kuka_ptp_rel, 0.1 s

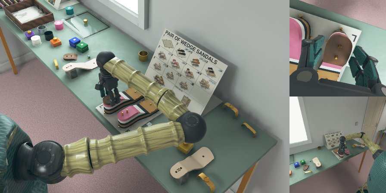R joints 108 75 83 129 -80 -95 99, 540 -349 92, 0 0 -100, 71 71 0, 71. Torso joints 476. Base. Camera -500 -602 1138, 71 6 -70, 8 -100 0

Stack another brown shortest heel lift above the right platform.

PTP_REL {A1 -0.03, A2 -0.41, A3 1.00, A4 -0.39, A5 0.66, A6 -0.73, A7 0.16}
GRIP(71.5)
